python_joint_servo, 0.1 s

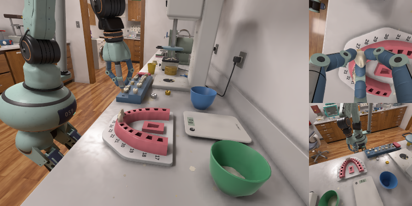R joints 25 5 113 16 53 -21, 384 -134 139, 9 13 -99, 97 -23 6, 14, tips 0 -15 146, 13 8 146, -13 7 146. Torso joints 244. Base. Camera 557 -659 326, -8 90 -43, 99 12 7
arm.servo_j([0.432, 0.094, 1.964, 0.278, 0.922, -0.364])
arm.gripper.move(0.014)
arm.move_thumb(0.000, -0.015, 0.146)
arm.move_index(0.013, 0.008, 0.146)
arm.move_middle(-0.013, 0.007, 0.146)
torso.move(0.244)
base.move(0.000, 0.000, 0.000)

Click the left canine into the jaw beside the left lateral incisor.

arm.servo_j([0.527, 0.205, 1.814, 0.273, 0.997, -0.596])
arm.gripper.move(0.000)
arm.move_thumb(0.000, -0.001, 0.138)
arm.move_index(-0.006, -0.003, 0.133)
arm.move_middle(0.006, -0.004, 0.134)
